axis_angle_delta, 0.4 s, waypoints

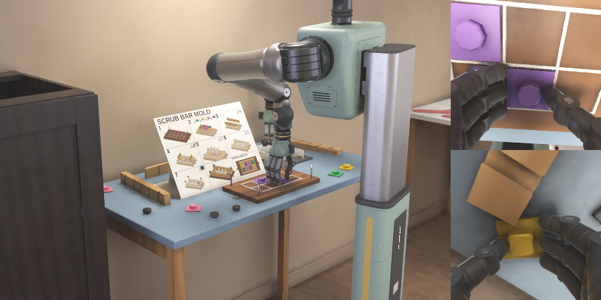R 610 -569 860, 1 -1 -100, -50 86 -1, 28, tips 0 -26 145, 23 21 146, 0 21 146, -23 21 146. L 301 -96 879, 0 0 -100, -25 -97 0, 35, tips 0 27 145, 23 -26 146, 0 -26 147, -23 -26 147. Base. Camera -744 1868 1638, 53 -80 -28, -84 -55 -1

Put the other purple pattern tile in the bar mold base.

right position: -0.4 0.4 2.8; rotation: 0.12 0.29 0.95 0.8; gripper: 1.4; thumb: 0.0 3.4 -1.6; index: 0.0 -1.5 -0.5; middle: 0.0 -1.6 -0.5; ring: 0.0 -1.5 -0.5
left position: 0.3 0.8 2.5; rotation: -0.09 -0.04 1.00 3.3; gripper: 3.6; thumb: 0.0 0.1 0.1; index: 0.0 0.0 0.0; middle: 0.0 0.0 0.0; ring: 0.0 0.0 0.0
base: 0.0 0.0 0.0
